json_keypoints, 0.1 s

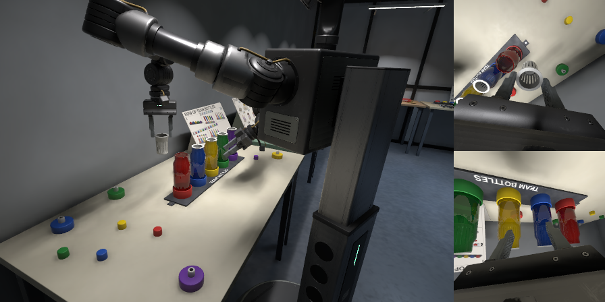R 410 61 154, 52 55 -65, -78 62 -10, 66. L 440 353 271, 0 0 -100, 50 87 0, 52. Base. Camera -384 746 537, 71 -61 -34, -64 -77 4
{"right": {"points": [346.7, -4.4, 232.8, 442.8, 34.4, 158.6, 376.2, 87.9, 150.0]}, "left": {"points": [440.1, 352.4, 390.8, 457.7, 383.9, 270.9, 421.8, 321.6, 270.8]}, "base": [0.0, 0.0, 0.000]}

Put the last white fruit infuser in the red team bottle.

{"right": {"points": [332.6, 7.7, 216.8, 430.8, 49.1, 147.0, 365.4, 104.2, 140.3]}, "left": {"points": [432.6, 333.2, 401.6, 448.3, 360.1, 281.7, 416.8, 306.8, 281.6]}, "base": [0.1, 0.0, 0.000]}
